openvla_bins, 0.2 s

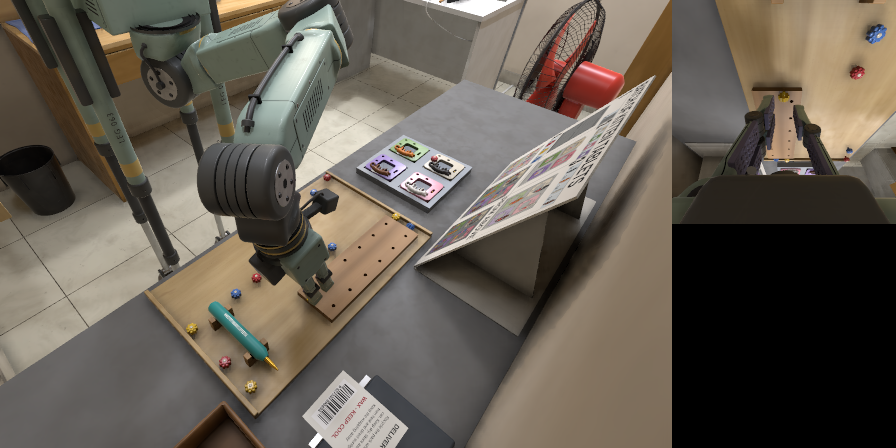R -37 85 543, 17 51 85, -74 -50 45, 24. Base. Camera 520, 3 -69 -72

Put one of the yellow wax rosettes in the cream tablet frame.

130 127 131 105 112 142 51 128 128 128
